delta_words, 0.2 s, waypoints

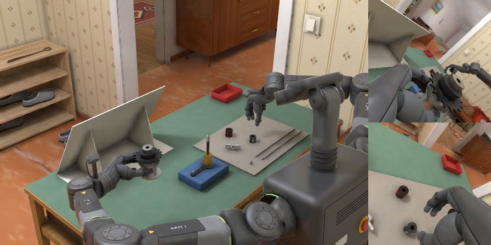R 275 881 1588, 0 100 0, -33 1 94, 36, tips 15 21 124, 24 72 125, 6 72 126, -10 41 66, -22 39 60. L -109 768 1108, 95 15 26, 26 0 -97, 33, tips 13 -23 124, 24 -71 125, 6 -72 125, -10 -43 56, -22 -42 51. Base. Camera 991, 0 49 87, 100 0 0

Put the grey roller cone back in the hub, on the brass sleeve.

R down 31 near 1 tipaway 0 close 1t500500500i500499500m500500500r500500500l501500499 L up 1 tipaway 0 close 15t510462485i498519494m500516494r500500500l501500500 B500500500
